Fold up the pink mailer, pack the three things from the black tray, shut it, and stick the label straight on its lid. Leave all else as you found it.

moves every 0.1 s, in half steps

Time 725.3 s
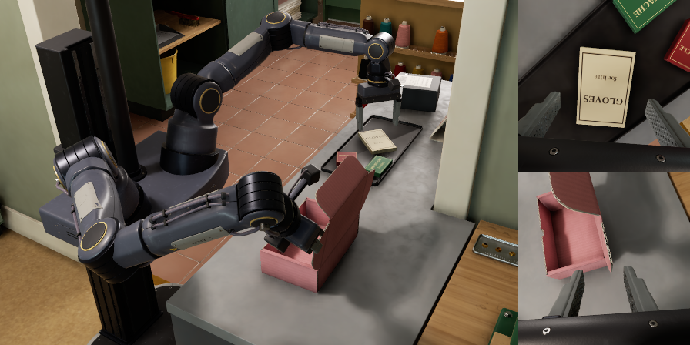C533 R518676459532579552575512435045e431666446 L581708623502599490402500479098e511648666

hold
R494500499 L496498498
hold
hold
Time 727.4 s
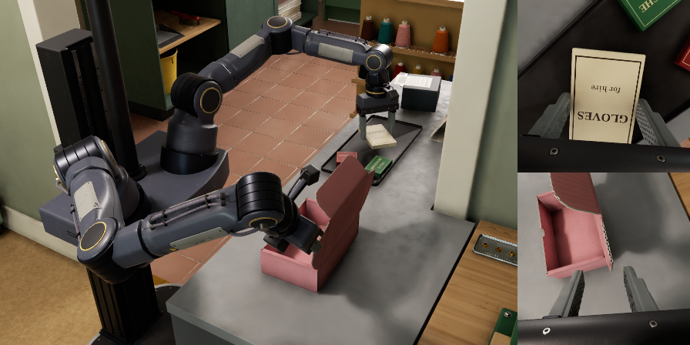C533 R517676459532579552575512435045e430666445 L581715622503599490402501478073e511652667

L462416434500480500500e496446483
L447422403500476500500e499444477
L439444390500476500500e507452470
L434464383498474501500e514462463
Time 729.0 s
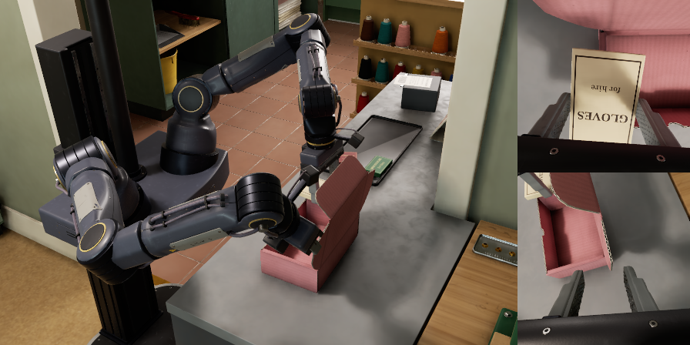C533 R517676459532579552575512435045e430666445 L533699525509599494441501419073e529632609

L465532382498476501500e504530376
L481524422499484498500e499524417
L493508471e498510468
L501498502
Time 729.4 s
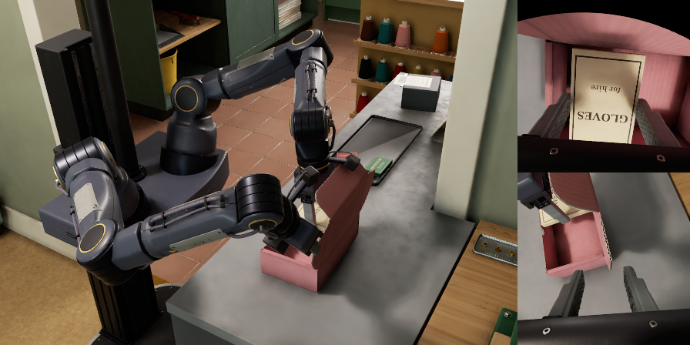C533 R517676459532579552575512435045e430666445 L529703511510599495450501414073e529636592

hold
hold
hold
L500498504
hold
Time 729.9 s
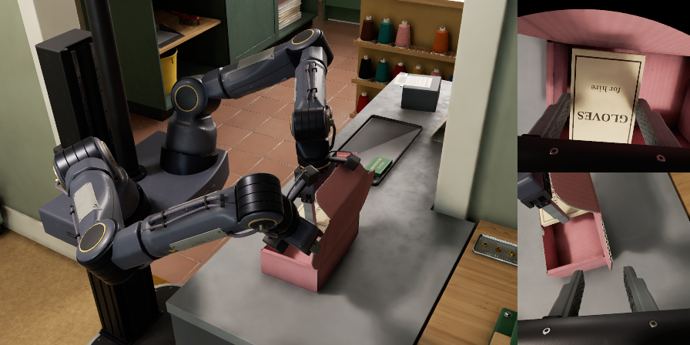C533 R517676459532579552575512435045e430666445 L529703512510599495449501414073e529636592

L500498504
hold
hold
hold
L501530502
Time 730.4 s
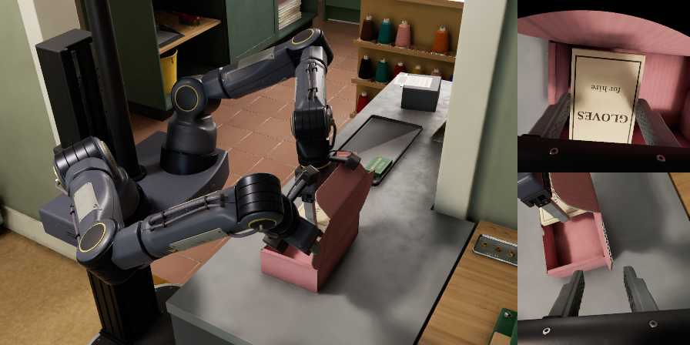C533 R517676459532579552575512435045e430666445 L530704512510599495449501414073e529636593

L504562502500502500500
L502576503
L501566502e513538494
L498550501
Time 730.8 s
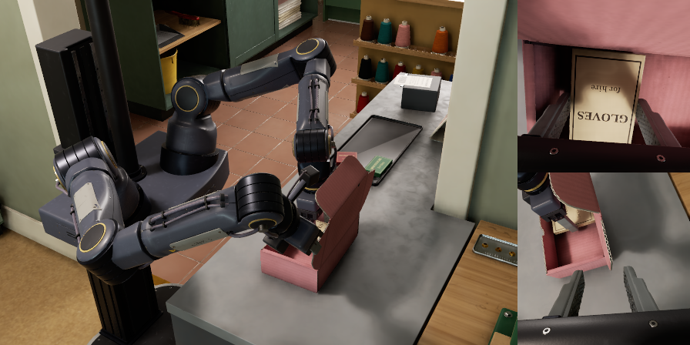C533 R517676459532579552575512435045e430666445 L530718512510599495448501414073e531642591

L499534503498500501511
L499514503
hold
hold
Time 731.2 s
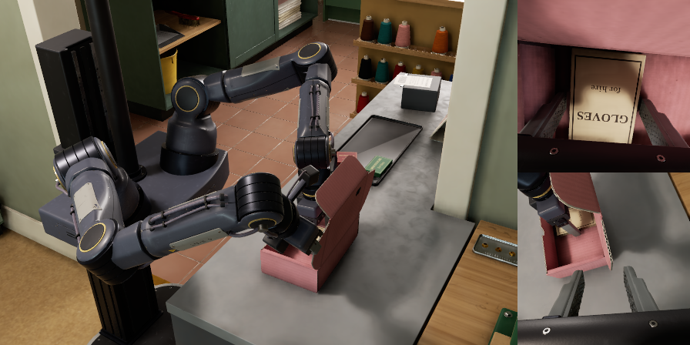C533 R517676459532579552575512435045e430666445 L530721512509599495449500414084e532645591

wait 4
L498498501
hold
hold
L495466503
L493436504
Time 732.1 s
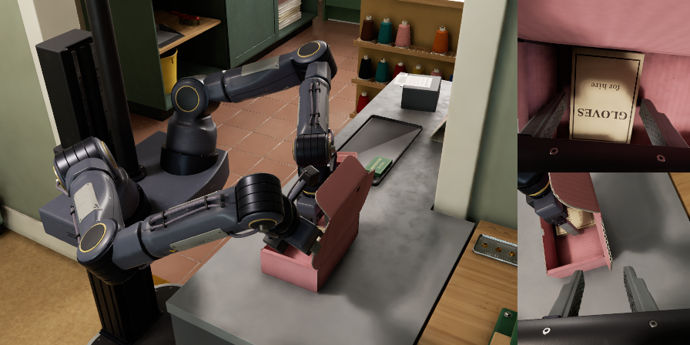C533 R517676459532579552575512435045e430666445 L530717512509599494449500414084e532644592

L492416505e489464509
L496422512500500500524e490468514
L512424545e491464546
L533430581e493462581
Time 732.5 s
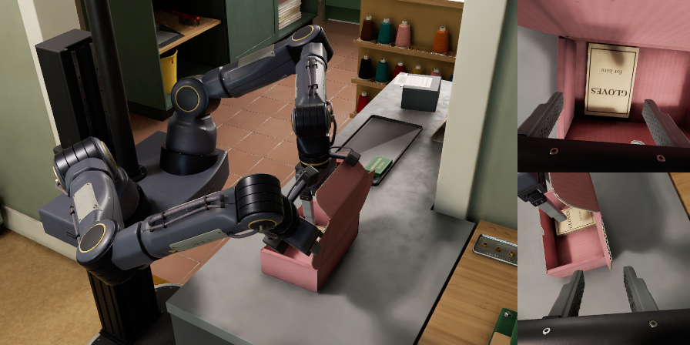C533 R517676458532579552575512435045e430666445 L531701518509599494449500414098e529635597

L553446609e492468605
L563464616500502500500e488478607
L570480617e486488604
L572488615e482494595
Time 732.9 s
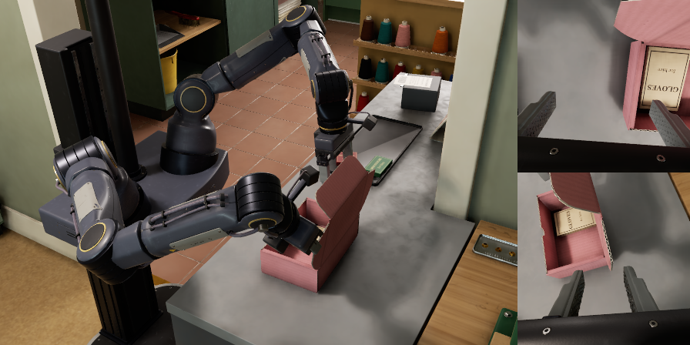C533 R517676459532579552575512435045e430666445 L544695540509599494448500415108e527630619

L575494616503502501500e481498588
L575500613e480504580
L577506612e480508572
L575512609e480514565
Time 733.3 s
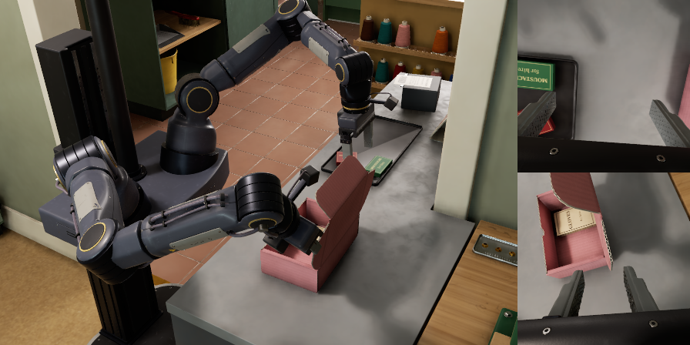C533 R517676459532579552575512435045e430666445 L560695563509599494447500415108e522630636

R498498501 L574520607500502500500e485520557
L574530607e489528553
L566552595e498538542
L555566579e503542531
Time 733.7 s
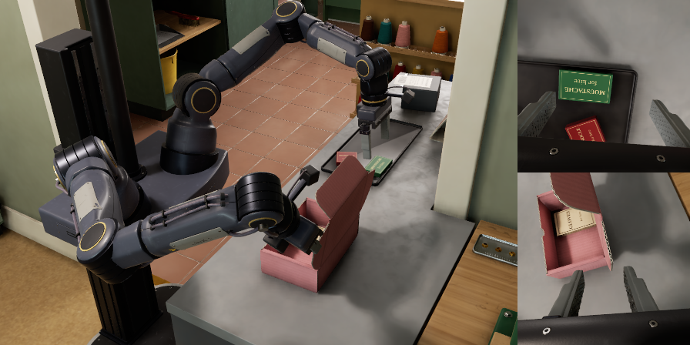C533 R517676459532579552575512435045e430666445 L574703584508599494446499416108e520635647

L533550548502502499500e504530517
Le502512506
L498500501501500497500
hold
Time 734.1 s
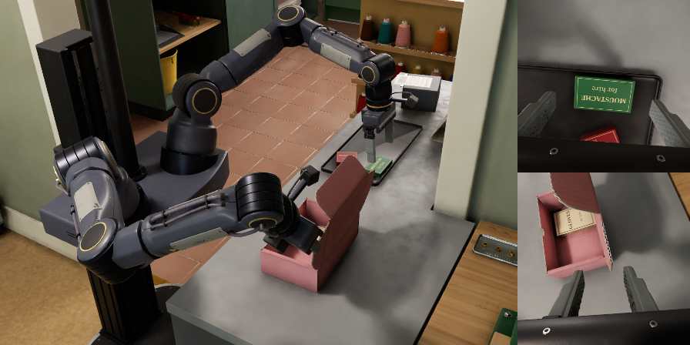C533 R517676459532579552575512435045e431666445 L577708588509599494445500416108e520639650

hold
L495530503
L494560506
L494564506e513536506
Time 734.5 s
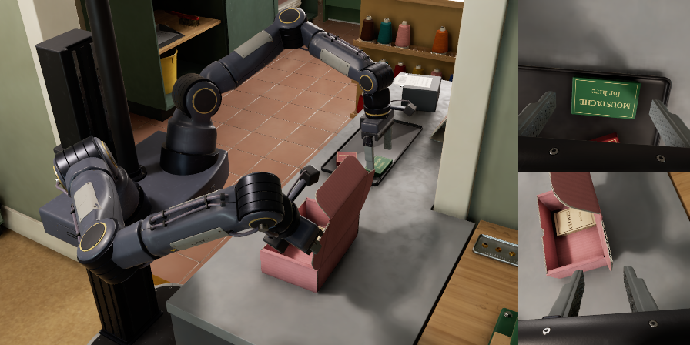C533 R517676459532579552575512435045e431666445 L577716589509599494445500416108e521641650

L497546502500502500469
L497522499
L497508499500500500500
hold
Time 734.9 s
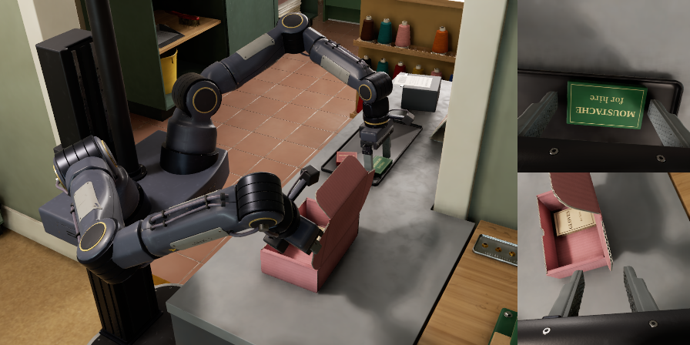C533 R517676459532579552575512435045e430666445 L577721589509599494445500416097e522645651

hold
hold
hold
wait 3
L498476501
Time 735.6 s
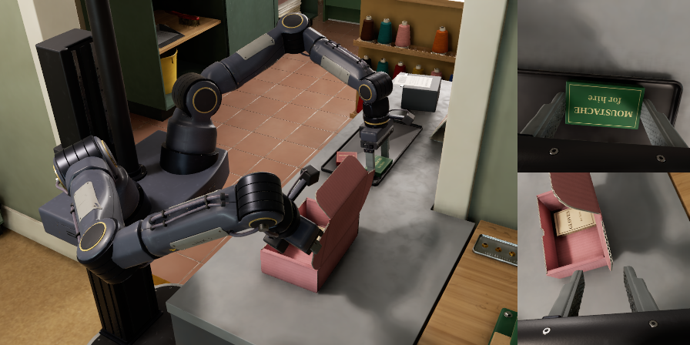C533 R517676459532579552575512435045e430666445 L576720589509599494445500416083e522645651

L495452496
L479422475
L458410449500498500500e492454477
L437418421e499458465
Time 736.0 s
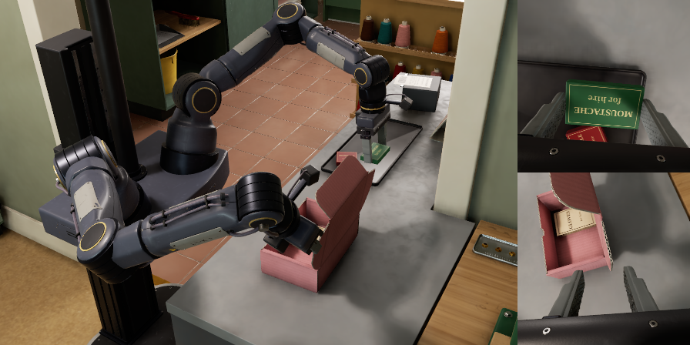C533 R517676459532579552575512435045e430666445 L571705582510599494446500416083e520637649

L425442406e507466455
L420462394e514472444
L417472389500498500500e520480435
L418482391e523488428
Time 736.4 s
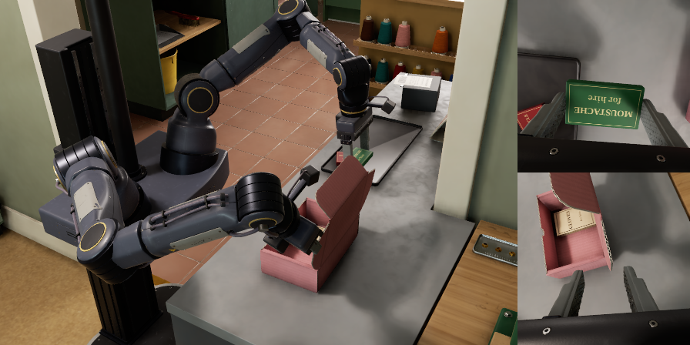C533 R517676459532579552575512435045e431666445 L555698560510599495447501415083e522631638

L420488390498498501500e525494420
L419494386e526500407
L421500384e525506398
L426506386500498500500e522512393
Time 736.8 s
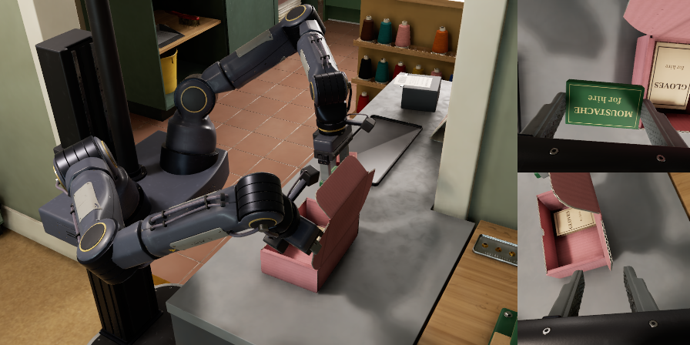C533 R517676459532579552575512435045e431666445 L539697537509599495447501415083e527630620

L430512383e516518385
L443524382e511528381
L457534389497498499500e506534387
L476526430
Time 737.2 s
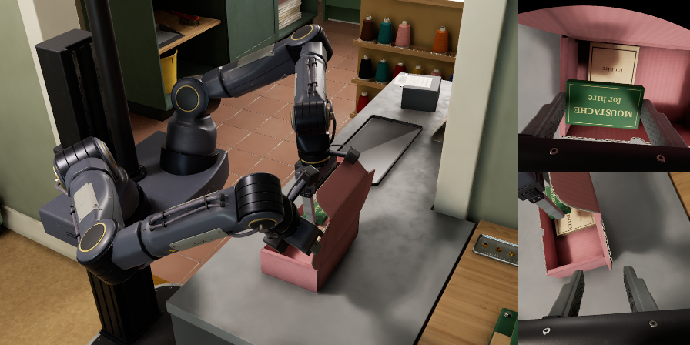C533 R517676458532579552575512435045e430666445 L529703513509599495449501414083e529635596

L491510475
hold
hold
hold
hold
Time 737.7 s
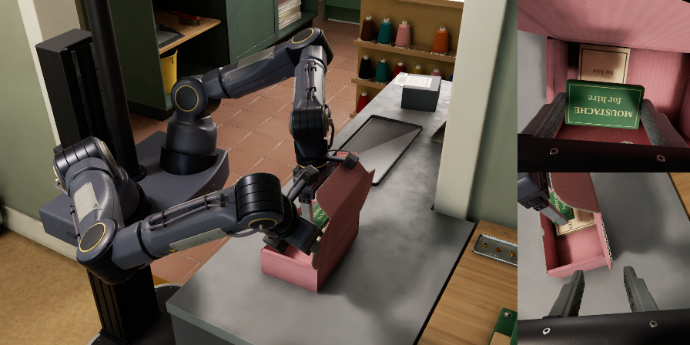C533 R517676459532579552575512435045e430666445 L529703512510599494449500414083e529636593

L500520500
L499540498
L499558498
L500560500e512534490
